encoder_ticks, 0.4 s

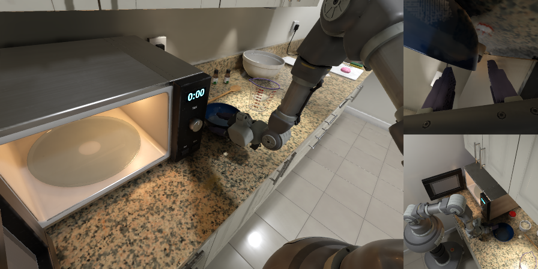R joints -9 59 0 118 -38 -66 -35, 558 208 79, 65 67 -36, -72 40 -57, 50. Torso joints 261. Camera -31 318 509, 76 -8 -64, 0 -99 13
1945,2716,2045,3392,1619,1293,1648,50,261

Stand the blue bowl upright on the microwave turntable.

1928,2762,2056,3319,1638,1321,1656,50,261
